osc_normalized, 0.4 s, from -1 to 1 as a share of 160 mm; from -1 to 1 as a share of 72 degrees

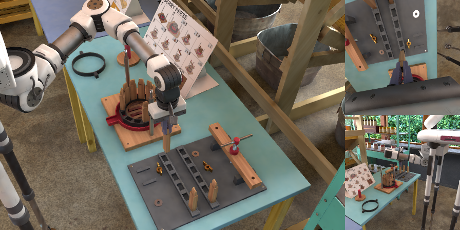R 635 -161 185, 1 0 -100, -100 -1 0, 6. Base. Camera 276 -909 1135, 31 61 -73, 91 -42 3

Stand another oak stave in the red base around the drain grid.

[-0.237, 0.553, 0.096, 0.000, 0.000, 0.000, 1.00, 0.000, 0.000, 0.000]
